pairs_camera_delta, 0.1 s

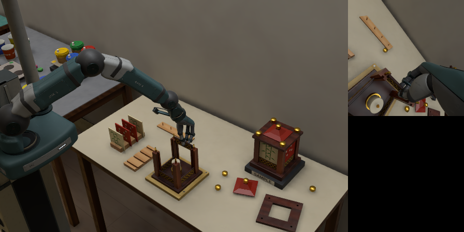R 49 111 1877, -1 96 28, 71 -19 68, 3, tips 16 37 125, 24 54 125, 7 54 125. Base. Camera 1361, -7 -81 -59

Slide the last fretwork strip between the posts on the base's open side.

position x=+1 y=+18 z=+12 rotation rx=+0.1 ry=+0.2 rz=+0.0 grip=-3 thumb thumb_x=+0 thumb_y=+5 thumb_z=-2 index index_x=+0 index_y=-1 index_z=+0 middle middle_x=+0 middle_y=-3 middle_z=-1 | base forward=+0 left=+0 turn_left=+0.0
